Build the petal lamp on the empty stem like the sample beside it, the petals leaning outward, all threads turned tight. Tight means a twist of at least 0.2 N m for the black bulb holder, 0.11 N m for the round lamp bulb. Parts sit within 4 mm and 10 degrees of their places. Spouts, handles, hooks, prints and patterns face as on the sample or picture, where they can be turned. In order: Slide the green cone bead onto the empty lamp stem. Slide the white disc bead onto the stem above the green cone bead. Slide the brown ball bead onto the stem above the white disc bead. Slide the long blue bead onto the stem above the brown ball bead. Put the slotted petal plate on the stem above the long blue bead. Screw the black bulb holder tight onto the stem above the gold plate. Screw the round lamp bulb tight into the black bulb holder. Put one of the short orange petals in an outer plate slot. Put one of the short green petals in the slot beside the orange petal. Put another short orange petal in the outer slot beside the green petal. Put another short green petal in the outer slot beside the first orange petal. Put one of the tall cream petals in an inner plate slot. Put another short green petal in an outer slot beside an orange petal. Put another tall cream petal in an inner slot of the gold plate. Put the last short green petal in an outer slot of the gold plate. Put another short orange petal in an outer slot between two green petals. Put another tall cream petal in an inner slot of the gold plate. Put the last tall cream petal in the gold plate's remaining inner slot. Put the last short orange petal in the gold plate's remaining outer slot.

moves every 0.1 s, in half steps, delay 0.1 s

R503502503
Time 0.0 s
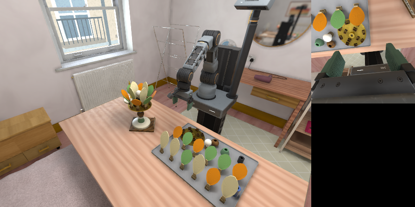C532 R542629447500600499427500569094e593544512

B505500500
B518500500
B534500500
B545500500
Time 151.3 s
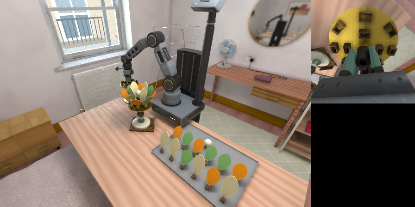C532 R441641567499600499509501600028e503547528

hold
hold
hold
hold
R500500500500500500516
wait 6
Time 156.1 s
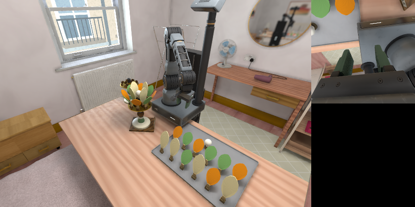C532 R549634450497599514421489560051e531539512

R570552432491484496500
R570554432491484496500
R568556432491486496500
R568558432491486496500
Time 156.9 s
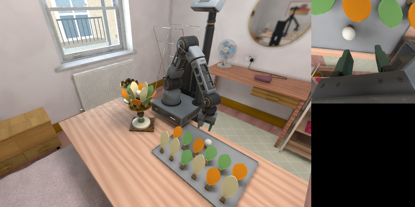C532 R578658422499600502409498541051e550549475

R531544469494492498500
R514538486
R504528495
hold
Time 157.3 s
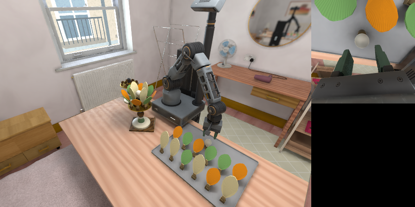C532 R582666417499600500408499538051e554554469

hold
R500500500
hold
R500506500
R501516498499502497500
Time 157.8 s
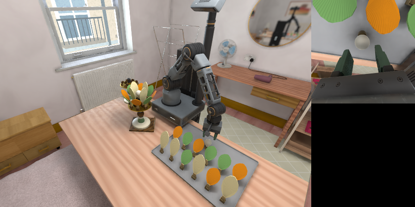C532 R582666417499600500408500538051e554555468

R501530498
R501540498501502498500
R501546498
R501544498
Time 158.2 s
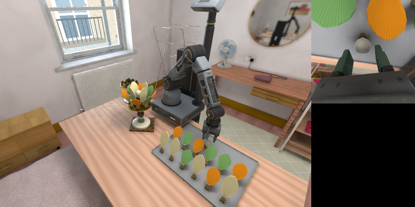C532 R582673417501600500408501539051e557559464

R501536498
R500526500
R499516502
R500506500
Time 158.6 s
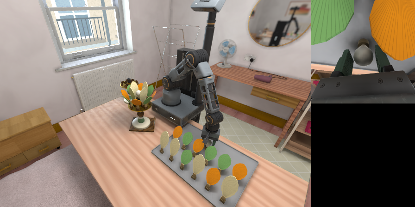C532 R582681417501600500408501539051e558562460

hold
R500500500
R500500500500500500497
R500500500500500500497
R500500500500500500497
hold
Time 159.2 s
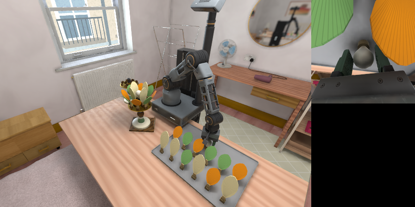C532 R582681417501600500408501539048e558562460

R499500502500500500497
hold
R500500500498500499497
hold
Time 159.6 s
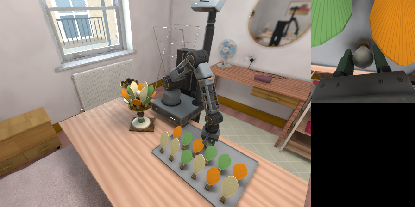C532 R582681417501600499408501539042e558562460

R500498500500500500497
hold
R500500500500500500497
hold
R500500500500500500497
R500500500500500500497
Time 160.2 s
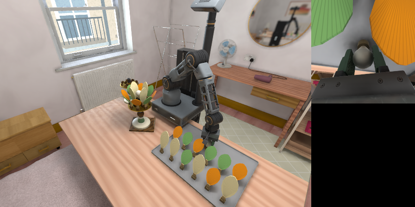C532 R583681417501600499408501539040e558562460

R500500500500500500497
R500500500500500500497
R500498500500500500497
R500496500500500500497
R500488500500500500497
R497478501500500500497
R498466499500500500497
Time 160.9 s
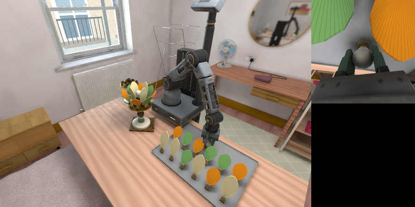C532 R582679417501600499408501539040e558561462

R497458501500500500497
R493458506501500498497
R483456517501498496497
R467450530502496494497
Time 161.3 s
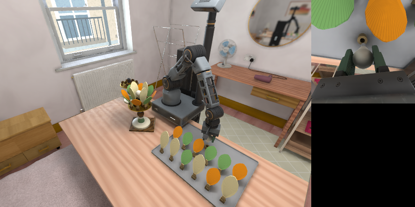C532 R581669418502600500408502539040e554555467

R453442544503494493500
R442436551504492491500
R439434554505492491500
R440432557505492491500
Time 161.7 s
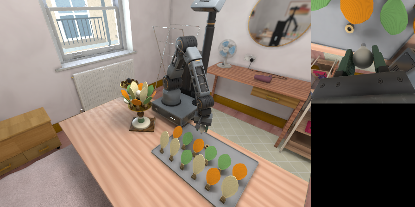C532 R569656429509600502406508534040e543545482

R440432557504492491500
R438432556504492491500
R438432556505492491500
R438436556505492491500
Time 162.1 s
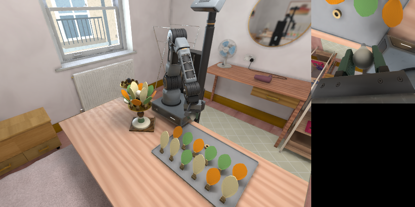C532 R556641441516599505405514529040e533539504

R437438560505492493497
R434440561505492493497
R434444563503490493497
R432448562503490493497
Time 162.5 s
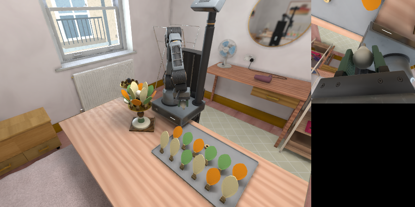C532 R541628454522597508405520523040e532541526

R431450564505492493500
R431452566505492493497
R428456567505490493497
R427458569504490495500
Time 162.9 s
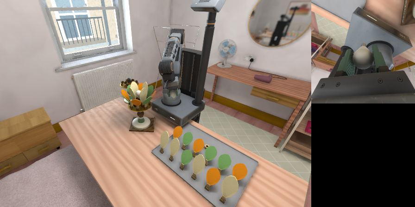C532 R526617469527596511405525517040e544546538

R427460569504490495500
R425464570504490495497
R425468570504490495500
R424470572504490495500
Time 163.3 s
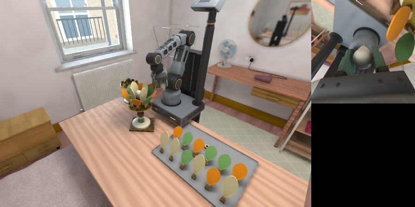C532 R510610484530594515405529510040e558547532

R423470574503490497500
R421474573503490497497
R423478574503490499497
R422482578501488498497
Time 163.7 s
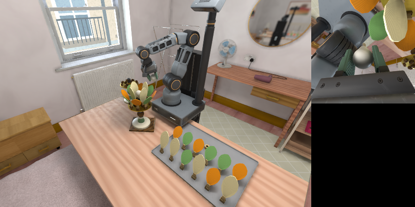C532 R494604500532593517405532504040e558544518

R423484580500486500497
R423488580499486502500
R425494581497484501497
R425500581497482503497
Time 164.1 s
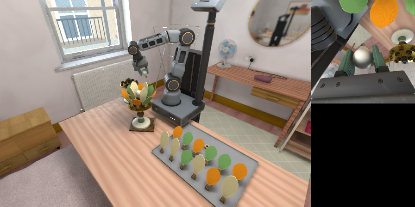C532 R478602517530593519405532493040e547541509

R426504583495482507500
R428510584493480508497
R432518585492478510497
R434528586489476513500
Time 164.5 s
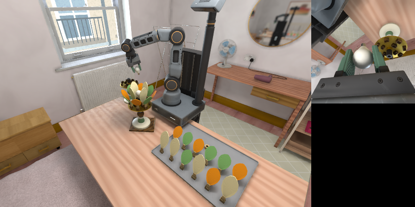C532 R463604535523596517406526478040e533539509

R436534585486476514497
R438538586485474516500
R441540585485474516497
R443540583485474516500
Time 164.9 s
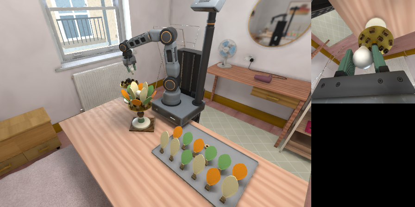C532 R450611553510599509410513458040e520540515

R448538577486476514500
R458534561489480513500
R469530542492486510500
R483526522496494505497
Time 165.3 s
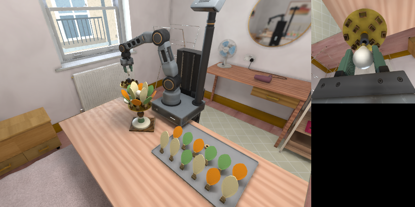C532 R442619567501600500417501445040e510544523

R493522508499498502497
R499512502502500501497
R500502500502500501497
R500498500500500500497
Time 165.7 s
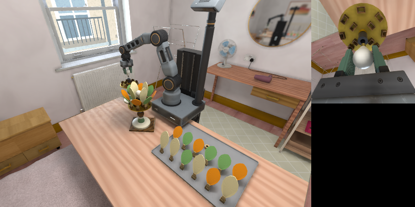C532 R441622568500600501417500444040e508544524

R500500500500500500497
R500502500500500500497
R501506498500500500497
R503510499500500500497
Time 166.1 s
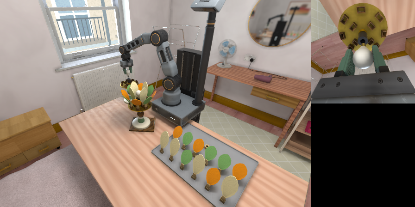C532 R441622567500600500417500444040e508544524

R503510499500500500497
R503510499500500500497
R503510499500500500497
R503510499500500500497
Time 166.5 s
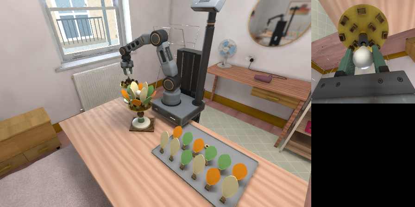C532 R441624567500600500417500444040e508544524

R500510500500500500497
R500510500500500500497
R500510500500500500497
R500510500500500500497
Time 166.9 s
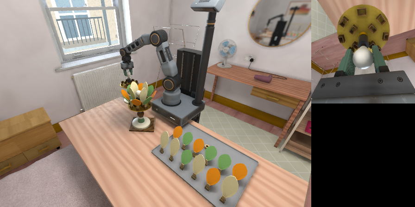C532 R441627567500600500417500444040e508545525

R500510500500500500497
R500500500
hold
hold
